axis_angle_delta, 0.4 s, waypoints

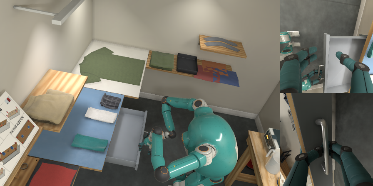R 447 -123 724, 88 1 -48, -48 0 -88, 0, tips 0 -6 143, 12 -2 144, -12 -1 143. L 447 143 903, 21 0 -98, 98 -1 21, 50, tips 0 34 145, 12 -33 147, -12 -33 147. Base. Camera 514 1233 2351, 3 -77 -64, -98 -15 13

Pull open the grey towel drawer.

right position: -1.2 0.0 0.0; rotation: -0.03 1.00 -0.03 1.4; thumb: 0.0 1.4 -0.8; index: 0.0 -1.0 -0.5; middle: 0.0 -0.8 -0.5
left position: 0.0 0.0 0.0; gripper: 5.0; thumb: 0.0 0.0 0.0; middle: 0.0 0.0 0.0
base: 0.0 0.0 0.0
